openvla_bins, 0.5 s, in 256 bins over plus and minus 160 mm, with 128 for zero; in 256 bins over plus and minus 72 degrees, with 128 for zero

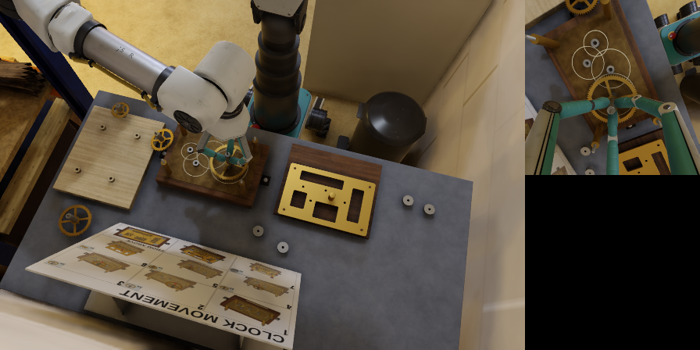R -74 -41 885, -6 39 92, 94 -28 18, 8, tips 0 -11 199, 8 5 199, -9 5 199. Base. Camera 872, 0 -38 -93

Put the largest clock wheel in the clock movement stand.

128 129 131 128 128 128 0 128 128 128 128 128 128 128 128 128 128 128 128
